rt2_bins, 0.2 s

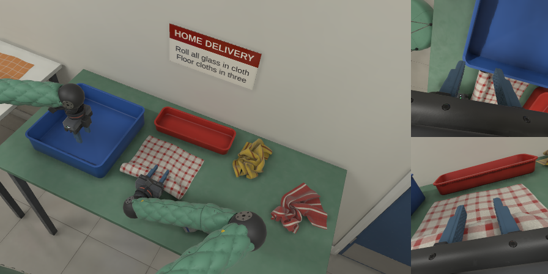R 773 -18 910, 99 5 -10, 5 -100 0, 44. L 658 261 1094, 0 0 -100, 99 14 0, 46. Camera 115 -472 2140, 58 24 -78, 47 -88 8

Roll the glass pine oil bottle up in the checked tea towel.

0 137 128 128 128 128 128 152 128 128 128 128 128 128 149
